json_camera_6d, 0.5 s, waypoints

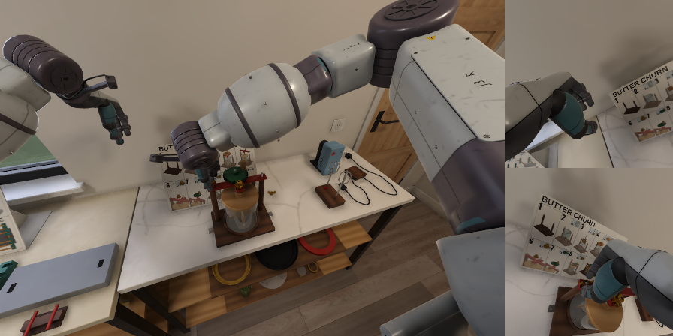R -144 48 626, 0 77 64, 3 -64 77, 8, tips 22 38 153, 23 78 155, 9 54 93. L -433 -108 596, 0 77 64, 33 60 -73, 36, tips 21 -30 153, 34 -86 155, 9 -86 154. Base. Head -18 40. Camera 677, 0 -77 -64
{"right": {"position": [-0.144, 0.048, 0.626], "rotation": [-0.999, -0.024, 0.023, 0.034, -0.640, 0.767], "gripper": 0.008, "thumb": [0.022, 0.038, 0.153], "index": [0.023, 0.078, 0.155], "middle": [0.009, 0.054, 0.093]}, "left": {"position": [-0.433, -0.108, 0.596], "rotation": [0.943, -0.212, 0.258, 0.334, 0.600, -0.727], "gripper": 0.036, "thumb": [0.021, -0.030, 0.153], "index": [0.034, -0.086, 0.155], "middle": [0.009, -0.086, 0.154]}, "base": [0.000, 0.000, 0.000], "head": [-0.311, 0.691]}

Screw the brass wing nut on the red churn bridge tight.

{"right": {"position": [-0.143, 0.049, 0.626], "rotation": [-0.979, -0.133, 0.155, 0.204, -0.627, 0.752], "gripper": 0.002, "thumb": [0.021, 0.041, 0.153], "index": [0.024, 0.074, 0.155], "middle": [0.009, 0.054, 0.093]}, "left": {"position": [-0.433, -0.108, 0.596], "rotation": [0.943, -0.212, 0.258, 0.334, 0.599, -0.728], "gripper": 0.036, "thumb": [0.021, -0.031, 0.153], "index": [0.034, -0.086, 0.155], "middle": [0.009, -0.086, 0.154]}, "base": [0.000, 0.000, 0.000], "head": [-0.309, 0.691]}
